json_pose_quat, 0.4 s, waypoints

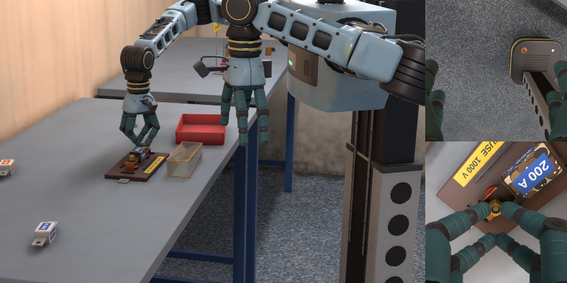R 470 -248 904, 0 0 -100, 95 33 0, 8, tips 18 -12 130, 19 12 130, -19 6 128, -19 -6 128. L 362 359 1106, 0 0 -100, 0 -100 0, 112, tips 19 66 131, 19 -66 131, -19 -66 131, -19 66 131. Base. Camera 710 1543 1466, -23 -93 -30, -97 24 0
{"right": {"position": [0.470, -0.248, 0.904], "rotation": [0.001, -0.581, -0.814, 0.001], "gripper": 0.008, "thumb": [0.018, -0.012, 0.130], "index": [0.019, 0.012, 0.130], "middle": [-0.019, 0.006, 0.128], "ring": [-0.019, -0.006, 0.128]}, "left": {"position": [0.362, 0.359, 1.106], "rotation": [0.001, -1.000, 0.000, 0.001], "gripper": 0.112, "thumb": [0.019, 0.066, 0.131], "index": [0.019, -0.066, 0.131], "middle": [-0.019, -0.066, 0.131], "ring": [-0.019, 0.066, 0.131]}, "base": [0.000, 0.000, 0.000]}

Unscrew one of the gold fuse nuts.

{"right": {"position": [0.475, -0.245, 0.904], "rotation": [0.001, -0.462, -0.887, 0.001], "gripper": 0.000, "thumb": [0.018, -0.003, 0.126], "index": [0.019, -0.003, 0.124], "middle": [-0.019, -0.004, 0.124], "ring": [-0.019, 0.004, 0.124]}, "left": {"position": [0.361, 0.360, 1.106], "rotation": [0.001, -1.000, 0.000, 0.000]}}
